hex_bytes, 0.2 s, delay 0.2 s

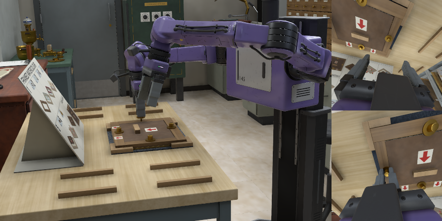R -105 408 1567, 0 100 0, 19 0 -98, 14. L -68 307 1341, -29 95 -10, 31 0 -95, 94. Camera 463, -1 25 97, 100 4 0

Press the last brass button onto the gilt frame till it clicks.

7FF800830800800800FEE800800800800800800000
